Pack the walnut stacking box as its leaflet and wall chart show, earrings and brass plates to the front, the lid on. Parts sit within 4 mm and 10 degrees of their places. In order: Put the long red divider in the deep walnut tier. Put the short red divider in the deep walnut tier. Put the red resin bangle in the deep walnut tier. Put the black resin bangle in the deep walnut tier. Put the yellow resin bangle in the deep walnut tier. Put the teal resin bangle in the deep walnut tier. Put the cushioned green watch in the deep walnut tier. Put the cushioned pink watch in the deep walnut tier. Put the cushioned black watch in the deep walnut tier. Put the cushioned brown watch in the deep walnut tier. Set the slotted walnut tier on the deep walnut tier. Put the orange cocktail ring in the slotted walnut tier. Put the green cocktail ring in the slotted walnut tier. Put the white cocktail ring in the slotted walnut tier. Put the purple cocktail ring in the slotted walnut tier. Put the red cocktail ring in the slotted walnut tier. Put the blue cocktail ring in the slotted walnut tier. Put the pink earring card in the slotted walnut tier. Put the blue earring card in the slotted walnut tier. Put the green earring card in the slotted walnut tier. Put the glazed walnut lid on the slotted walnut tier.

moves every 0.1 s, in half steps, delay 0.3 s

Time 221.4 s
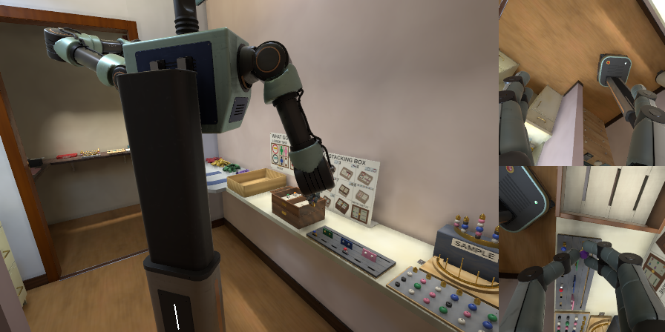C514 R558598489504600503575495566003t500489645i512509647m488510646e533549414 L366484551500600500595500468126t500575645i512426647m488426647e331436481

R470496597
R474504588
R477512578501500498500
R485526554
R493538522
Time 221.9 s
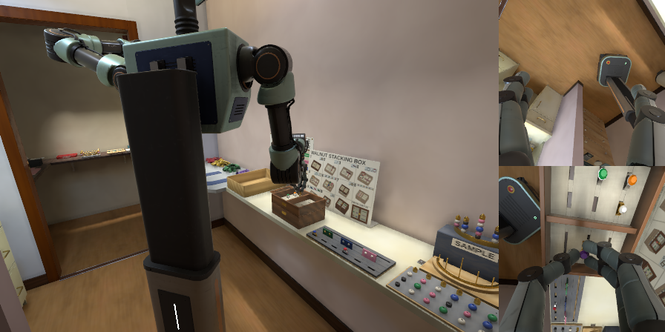C514 R549597515504600503575495565003t500489645i512509647m488510646e521548441 L366484552500600500595500468126t500575645i512426647m488426647e331437481

R499542502
R501534496
R502522494
hold
hold
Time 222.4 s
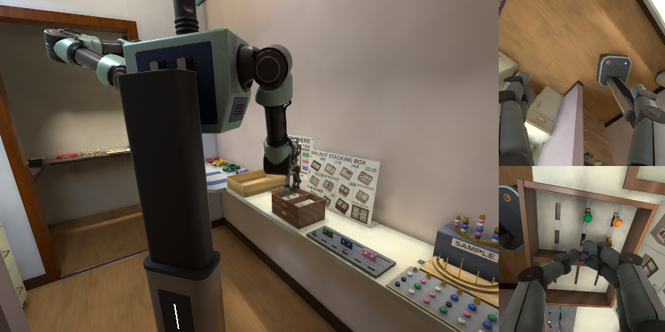C514 R546606525504600503576495565003t500489645i512509647m488510646e519546448 L366484552500600500595500468126t500575645i512426647m488426647e331437480

hold
hold
hold
hold
R502498497
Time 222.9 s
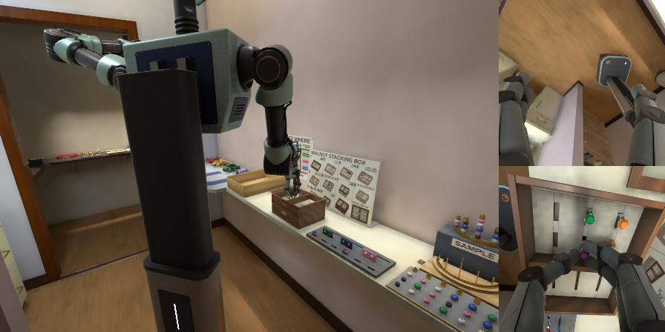C514 R546608525504600503575495565003t500489645i512509647m488510646e519546447 L366484552500600500595500468126t500575645i512426647m488426647e331437481

hold
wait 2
R503502500499504502500
R504506501496508505500
R504508501495510506500
R504506501496508505500
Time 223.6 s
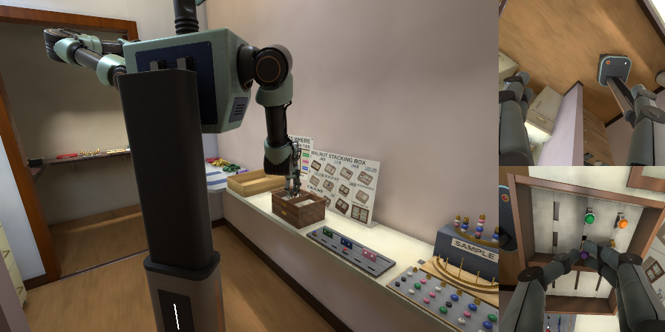C514 R547608525504600503576495565003t500489645i512509647m488510646e520546448 L366484552500600500595500468126t500575645i512426647m488426647e331437481

R501506498
R501506496
R501508496
R502510497
R501510498
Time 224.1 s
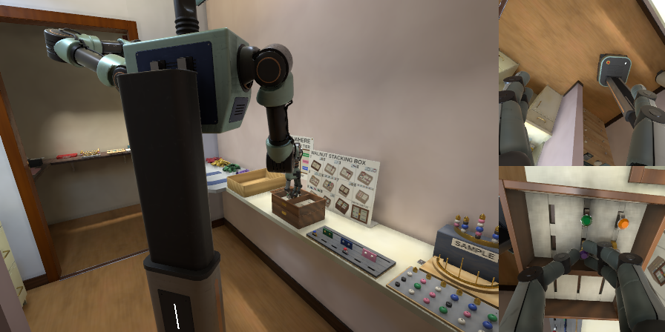C514 R547610525501600500580499561003t500489645i512509647m488510646e522544450 L366484552500600500595500468126t500575645i512426647m488426647e331437481

hold
R501496498
hold
hold
hold
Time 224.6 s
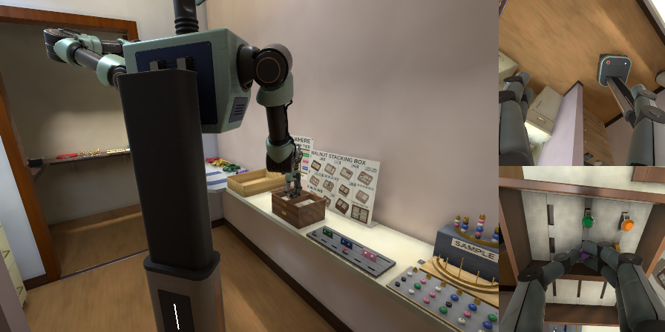C514 R547612525501600500580499561003t500489645i512509647m488510646e522544450 L366484552500600500595500468126t500575645i512426647m488426647e331437480

hold
hold
Rt500502499i500497499m500497499
Rt500501500i500499500m500499500
Rt500499500i500501500m500501500
Rt500498500i500503500m500503500
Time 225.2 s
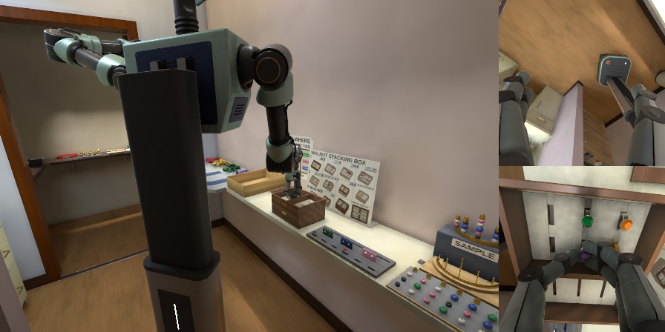C514 R547612525501600500580499561003t500489645i512509647m488510646e522544450 L366484552500600500595500468126t500575645i512426647m488426647e331437481

Rt500497500i500503500m500503500
hold
Rt500499500i500503500
Rm500501500
R502494497
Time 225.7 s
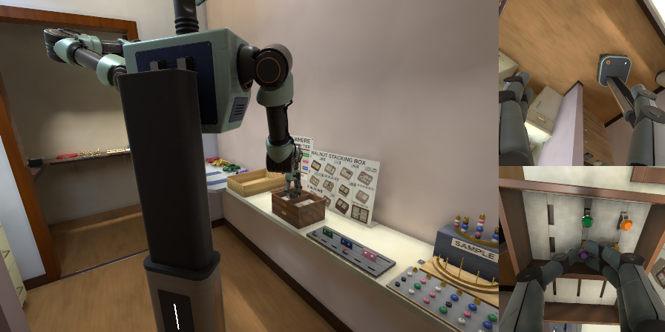C514 R547612525501600500580499561010t500486645i512512647m488513647e522544450 L366484552500600500595500468126t500575645i512426647m488426647e331437481

R502482497t500499500m500501500
R504470491500494500500
R509464472500476500500
R516464452500458500500
R524472435502440501500
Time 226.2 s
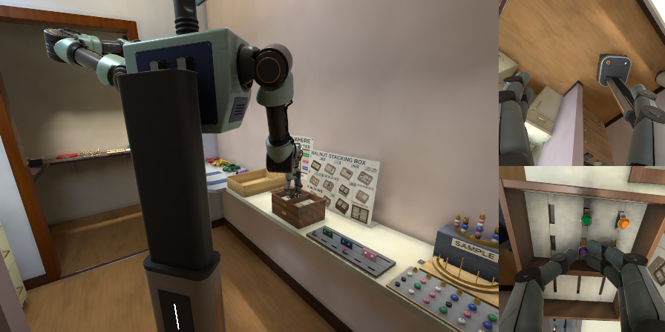C514 R547608525501600500578499562012t500485645i512514647m488514647e522545449 L366484552500600500595500468126t500575645i512426647m488426647e331437481

R526484425502430501500
R528494423500428500500
R528498423500426500500
R528500423500426500500
R529502422500426500500
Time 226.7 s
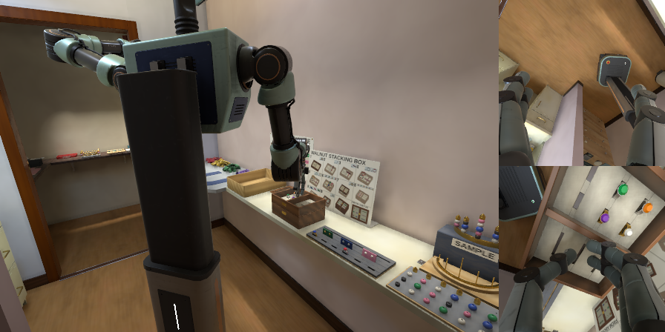C514 R553602509501600502536498593012t500484645i512514647m488514647e527549433 L366484551500600500595500468126t500575645i512426647m488426647e331437481

R528504423502428501500
R528504426502430501500
R528506423500428500500
R528508423500426500500
R526510425502428501500
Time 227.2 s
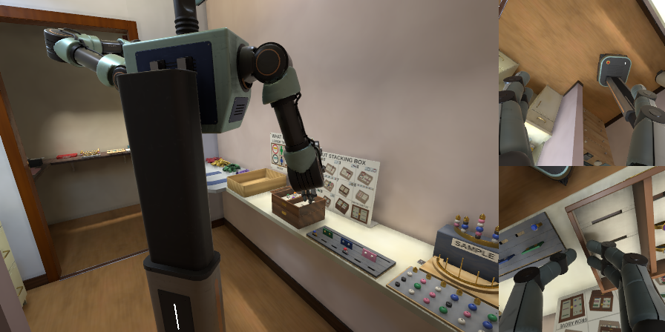C514 R560603489499600503469497595012t500484645i512514647m488514647e538547411 L366484551500600500595500468126t500575645i512426647m488426647e331437481

R528510423500428503500
R526510425500428503500
R527512428502428501500
R528514426500430500500
R526514425500430500500
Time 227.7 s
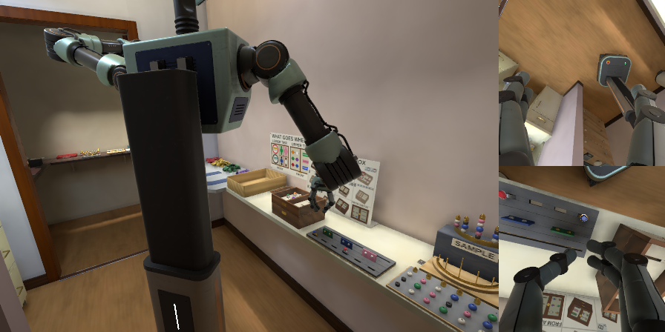C514 R568606467497600502412496548012t500484645i512514647m488514647e553535391 L366484551500600500595500468126t500575645i512426647m488426647e331436481

R526516425500428500500
R526518425499426502500
R525522426499428502500
R523526430502434501500
R519528442502446501500
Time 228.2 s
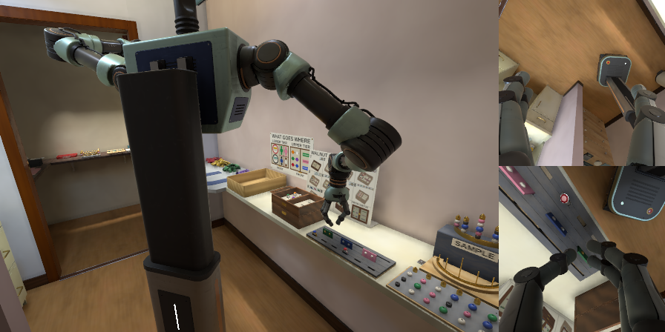C514 R574610449496600499401496490012t500484645i512514647m488514647e565518379 L366484551500600500595500468126t500575645i512426647m488426647e331436481

R514528458500460500500
R508528476498478499500
R502524491
R498514499500500500500
hold
